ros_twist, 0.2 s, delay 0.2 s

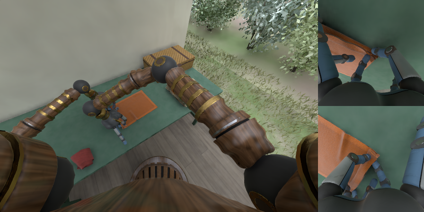R 426 278 822, 11 -25 -96, -37 89 -27, 9, tips 0 -14 179, 145 0 159, 0 15 179, -145 0 159. L 574 397 821, 10 -23 -97, -38 89 -25, 12, tips 0 16 178, 146 0 157, 0 -16 178, -145 0 158. Base. Head 0 56. Camera 106 5 1554, 56 0 -83, 1 -100 0

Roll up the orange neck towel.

right_twist: {linear: {x: -0.001, y: -0.006, z: 0.001}, angular: {x: -0.14, y: -0.06, z: -0.01}}
right_gripper: {position: 0.000}
right_thumb: {thumb_x: 0.000, thumb_y: 0.001, thumb_z: -0.007}
right_index: {index_x: 0.000, index_y: 0.000, index_z: 0.000}
right_middle: {middle_x: -0.004, middle_y: -0.007, middle_z: -0.004}
right_ring: {ring_x: 0.000, ring_y: 0.000, ring_z: 0.000}
left_twist: {linear: {x: 0.002, y: -0.009, z: -0.001}, angular: {x: -0.20, y: -0.09, z: 0.00}}
left_gripper: {position: 0.000}
left_thumb: {thumb_x: 0.000, thumb_y: -0.014, thumb_z: -0.005}
left_index: {index_x: 0.000, index_y: 0.000, index_z: 0.000}
left_middle: {middle_x: -0.001, middle_y: 0.018, middle_z: 0.001}
left_ring: {ring_x: 0.000, ring_y: 0.000, ring_z: 0.000}
cmd_vel: {linear: {x: 0.000, y: 0.000}, angular: {z: 0.00}}
head: {pan: 0.00, tilt: 0.00}
